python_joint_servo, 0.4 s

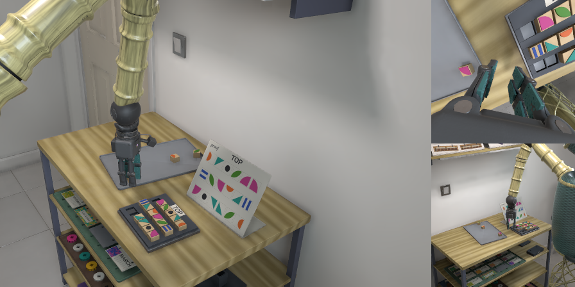R joints 132 22 4 126 -77 -19 -39, 562 -297 79, 0 -1 -100, -98 -20 0, 34. Torso joints 701. Base. Camera -412 -933 825, 83 30 -47, 36 -93 4
arm.servo_j([2.302, 0.384, 0.069, 2.197, -1.337, -0.327, -0.689])
arm.gripper.move(0.034)
torso.move(0.701)
base.move(0.000, 0.000, 0.000)

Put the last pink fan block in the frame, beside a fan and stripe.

arm.servo_j([2.221, 0.430, 0.247, 2.080, -1.289, -0.478, -1.132])
